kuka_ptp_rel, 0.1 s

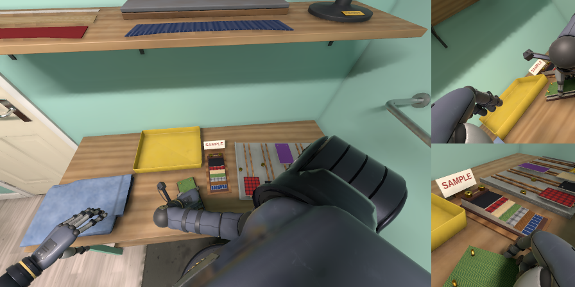R joints 3 -2 -38 75 -44 -98 160, 420 -158 28, 52 -19 -84, -34 -94 0, 50, tips 16 3 125, 15 91 126, 6 45 63, -10 43 56, -22 42 51. L joints 6 47 -25 97 110 -48 -78, 451 177 190, 18 -46 -87, -30 81 -50, 96, tips 15 12 123, 21 -106 124, 4 -106 125, -13 -107 122, -28 -104 102. Torso joints 871. Base. Head -42 52. Camera 106 -50 795, 46 -41 -79, -67 -74 0

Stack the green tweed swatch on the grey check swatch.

R: PTP_REL {A1 0.08, A2 -0.12, A3 0.06, A4 -0.65, A5 -0.02, A6 0.40, A7 0.32}
R: GRIP(35.2)
R: SET_thumb({thumb_x 0.3, thumb_y -3.3, thumb_z 0.9})
R: SET_index({index_x -0.3, index_y 2.9, index_z 0.6})
